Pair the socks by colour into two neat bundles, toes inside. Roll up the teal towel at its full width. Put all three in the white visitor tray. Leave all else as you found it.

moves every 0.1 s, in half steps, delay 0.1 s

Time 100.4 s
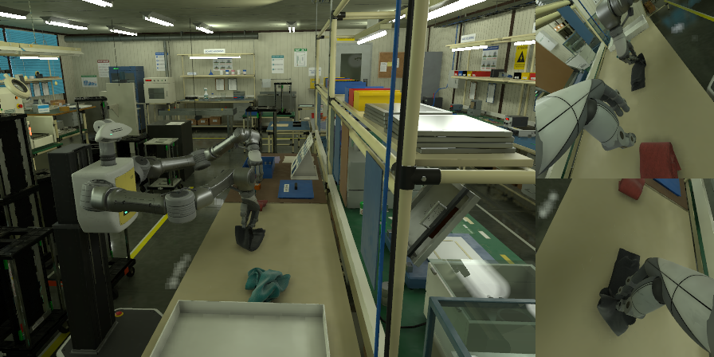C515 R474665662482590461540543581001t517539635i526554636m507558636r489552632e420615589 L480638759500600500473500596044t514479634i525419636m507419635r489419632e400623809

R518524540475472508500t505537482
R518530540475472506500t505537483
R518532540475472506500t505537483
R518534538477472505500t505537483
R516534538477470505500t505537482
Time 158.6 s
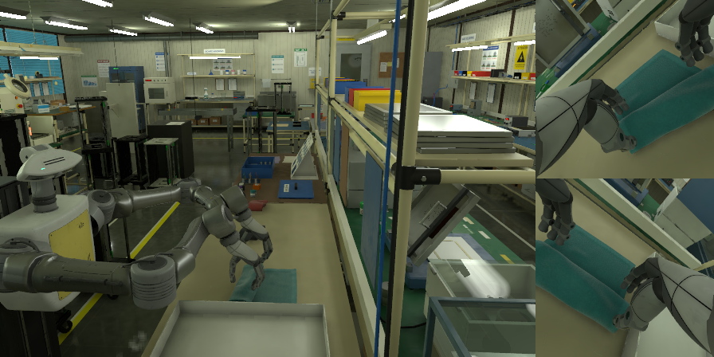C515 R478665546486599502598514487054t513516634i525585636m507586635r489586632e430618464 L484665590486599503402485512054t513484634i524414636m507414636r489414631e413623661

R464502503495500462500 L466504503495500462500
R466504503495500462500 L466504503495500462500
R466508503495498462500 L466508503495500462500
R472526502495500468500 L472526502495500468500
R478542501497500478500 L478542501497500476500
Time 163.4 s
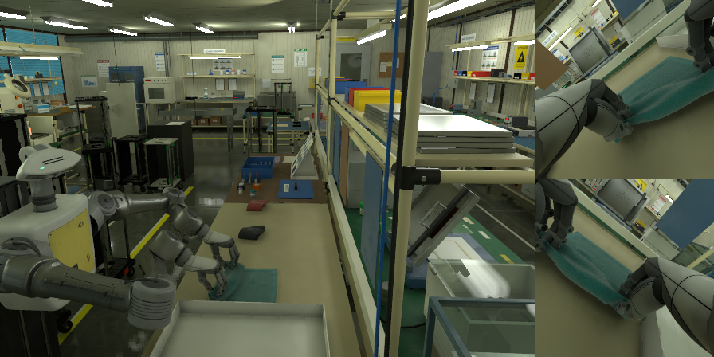C515 R456675549520598499598480494007t517539634i525562635m506562635r489556632e429630462 L462676593520598499402520506006t517461635i525439635m507439635r489444632e391638677

R532474495503500538500t501509497 L530474498501500538500
R536478495503500538500t501510497 L534478497501500538500
R540482496501500538500t501510497 L538482497503500538500i500501500
R546488495501500538500t501510497 L540488494503500538500r500501499
R548492495503500538500t501510497 L542492494503500538500
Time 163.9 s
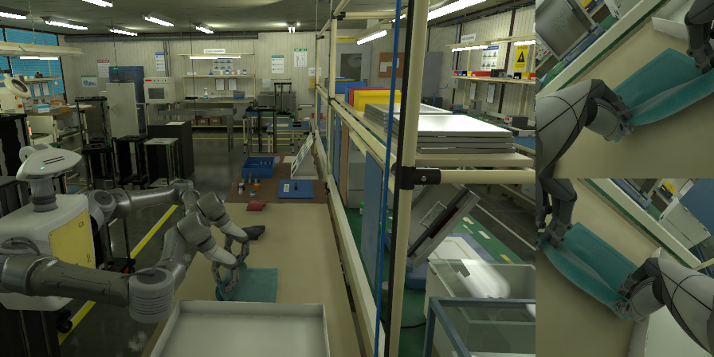C515 R463670548486599501599514494007t516538634i524561635m506561635r489556632e429624461 L469670592486599501401486507006t516462635i525439635m507440636r489445632e404627670

R548496495503500536500t501510497 L542496496501500538500m500502499
R548502495503500536500t501510497 L544502496501500538500
R548508497503500536500t501510497m500497499 L544508496503500538500
R550518495501502536500t501510497 L546516495503500536500
R550522495501502536500t501510498 L546522495503500536500
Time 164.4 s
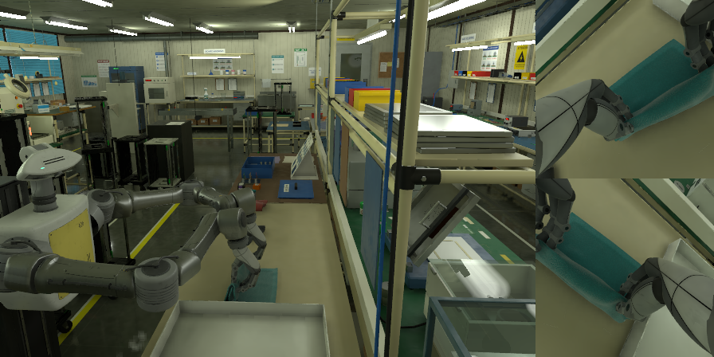C515 R475670547452588503588548495007t516538634i524560635m506561635r489556632e431622470 L479670592452588503413452506005t517461635i525440636m507440636r489446631e418624655

R548524495503500534500t501510498 L542526496503500534500
R546524495502500530500t501510497 L538526497505500532500
R527518494501500520500t501509497r500499500 L526518496503500522500
R508508497499500508500t501507498i500497499
Rt501506499i500498500
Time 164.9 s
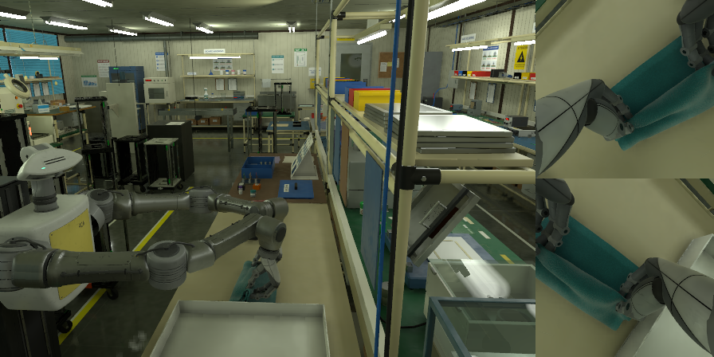C515 R486676547428569505569572496007t516537634i524560635m506561635r489556632e430621495 L489676591427569505432427505005t517461635i525440636m507440635r489446631e431625635

Rt501505499m500498500 Li500501500
hold
Rr500499500
Rt501505499
R495498497t501504499 L498498498
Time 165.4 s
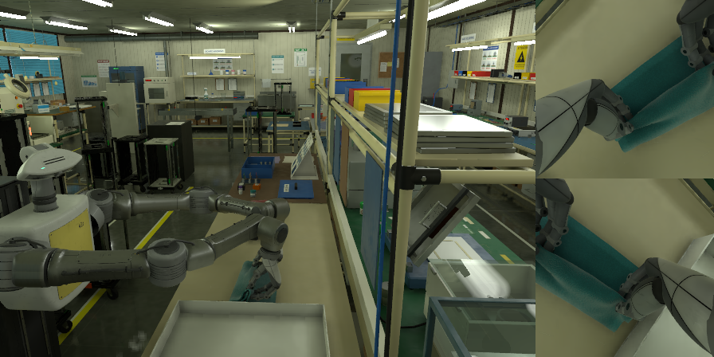C515 R486676547428570504569572496008t516537635i525561636m506561636r489555632e430621495 L489676591428569505431428505004t517461635i525440636m507441635r489446631e430625635

R495498495
hold
hold
Rt501504499
R496494499502500498500t500501499i500502500m500501500r500503500 L498494498500500498500t500501500i500497500m500498500r500496501
R496488499501500496500t498491500i501513501m501513501r500512501 L498490498499500496500t498512500i501486501m500486501r500486502
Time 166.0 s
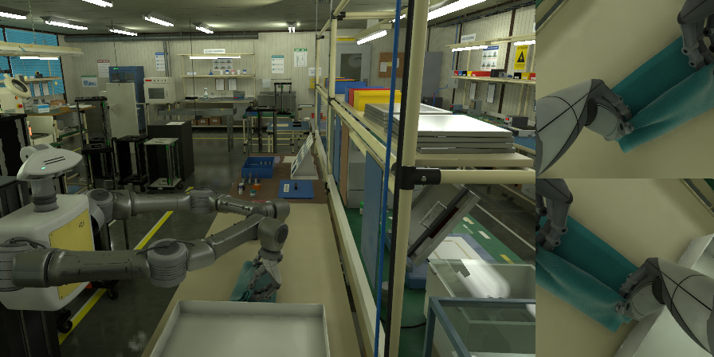C515 R486676546428570504569572495008t516536635i525561636m506561636r489555632e430621494 L489676591428569505431428505004t517461635i525440636m507441635r489446631e430625635

R497484496499500494500t497481499i500523500m500523500r500525501 L500484498499500494500t496522499i500480500m500480500r500475501
R497480496499500492500t497479499i500519500m500519499r500527500 L500480498501500490500t496523499i500478500m500478500r500473500
R502468498499500482500i499515499m500514499r500518499 L504466497499500482500i499484499m500483499r500483499e492482517
R506454497500500472500m500507499r500510499 L508454499498500472500r500489499e486476530
R500454498499500464500r500506499e506480443 L502452498497500464500
